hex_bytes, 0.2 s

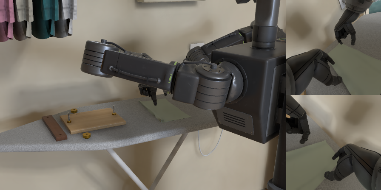R 119 475 1400, -13 98 -12, -70 -1 71, 26, tips 12 13 105, 12 66 105, 5 37 62, -8 34 55, -18 33 50. L 45 465 1303, 20 98 5, 16 2 -99, 26, tips 13 -13 105, 13 -66 105, 5 -36 63, -8 -34 55, -18 -33 50. Base. Camera 1405, 0 32 95, 100 0 0

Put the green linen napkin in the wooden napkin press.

7E974B863785881A82AD28008008008008008008008008008008008008008008007D674A88682882E66EACC800800800800800800800800800800800800800800800800800800
